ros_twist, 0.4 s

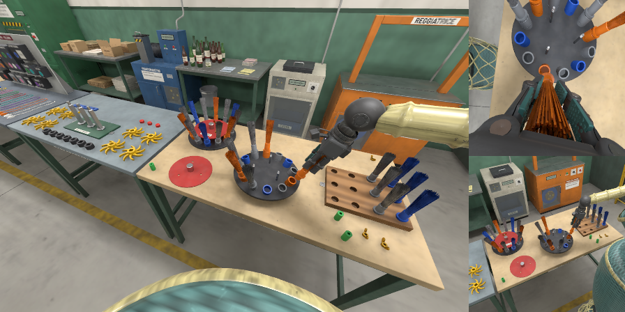R 639 -124 191, 11 27 -96, 97 -25 5, 26. Base. Camera 131 23 628, 72 21 -67, 28 -96 0

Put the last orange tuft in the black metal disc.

twist: {linear: {x: -0.018, y: 0.027, z: -0.007}, angular: {x: 0.03, y: 0.00, z: 0.00}}
gripper: {position: 0.016}
cmd_vel: {linear: {x: 0.000, y: 0.000}, angular: {z: 0.000}}
